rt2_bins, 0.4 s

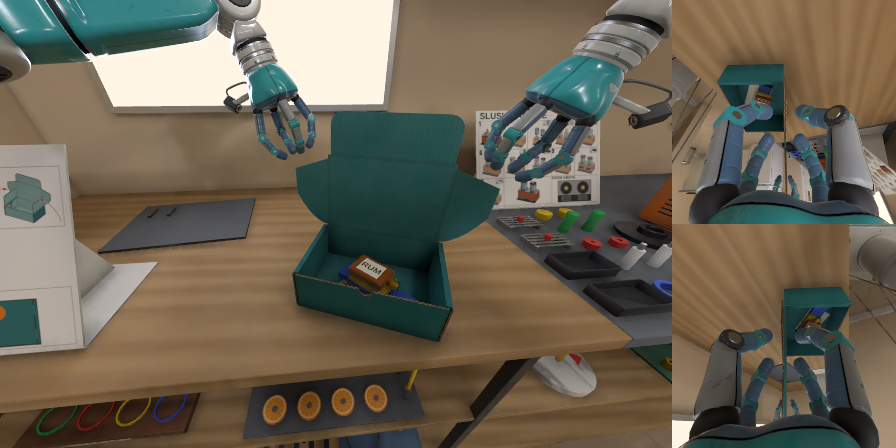R 552 -103 1039, 0 36 -93, -71 66 25, 38, tips 0 -26 123, 25 0 123, 0 25 123, -26 0 123. L 539 240 1038, 1 -37 -93, 69 68 -26, 38, tips 0 26 123, 26 0 123, 0 -25 123, -26 0 123. Base. Head 19 32. Camera 161 29 1141, 80 28 -54, 33 -94 0

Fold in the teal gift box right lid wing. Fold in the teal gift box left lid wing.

0 128 129 125 128 128 128 178 128 128 128 128 128 128 128 128 128 128 128 128 128 127 124 128 128 128 178 128 128 128 128 128 128 128 128 128 128 128 128 128 128 128 128 128
